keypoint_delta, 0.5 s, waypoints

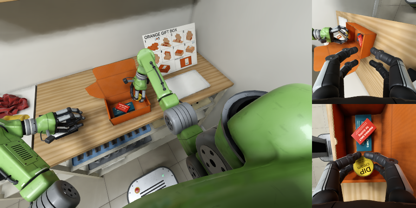R -121 583 444, -31 94 -14, -40 1 92, 5, tips 18 -13 142, 18 8 141, -18 32 146, -18 -34 146. L -359 520 265, 64 59 50, -46 81 -36, 28, tips 18 22 147, 18 -22 146, -18 -22 147, -18 22 147. Base. Head -26 56. Camera 1562, 0 83 56, 100 0 0

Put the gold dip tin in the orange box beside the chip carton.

R500563500502500497498500506i500500500m500480495r500521495 L500500500498504499502497502t500500500i500500501m500500500r500500501 B500500500
